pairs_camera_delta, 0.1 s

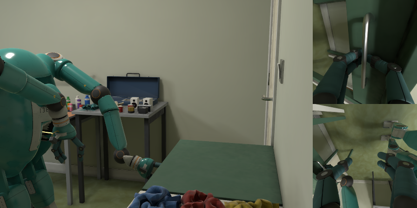R -326 207 1329, 15 92 37, -95 4 29, 60, tips 0 -39 145, 12 38 146, -12 38 146. L 58 320 1462, 89 41 -19, 35 -90 -26, 0, tips 0 7 140, 12 -5 146, -12 -5 146. Base. Camera 1299, -1 -98 -17

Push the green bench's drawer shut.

R: position x=+0 y=+0 z=+0 grip=+1 thumb thumb_x=+0 thumb_y=+0 thumb_z=+0 index index_x=+0 index_y=+0 index_z=+0 middle middle_x=+0 middle_y=+0 middle_z=+0 | L: position x=+4 y=-6 z=-1 rotation rx=-0.1 ry=+0.0 rz=-0.4 thumb thumb_x=+0 thumb_y=+2 thumb_z=+1 index index_x=+0 index_y=-2 index_z=+1 middle middle_x=+0 middle_y=-3 middle_z=+1 | base forward=+0 left=+0 turn_left=+0.0
